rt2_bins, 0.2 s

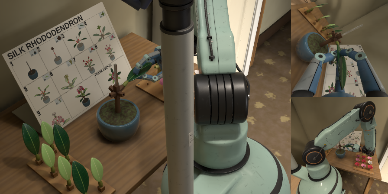R 343 -111 178, 27 96 -12, 83 -17 53, 0, tips 0 -6 145, 9 6 145, -5 3 146. Base. Camera -371 667 1016, 49 -56 -66, -75 -66 0

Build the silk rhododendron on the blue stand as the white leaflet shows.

0 128 128 128 128 128 128 222 128 124 131 133 131 134 123 131 134 128 128 128
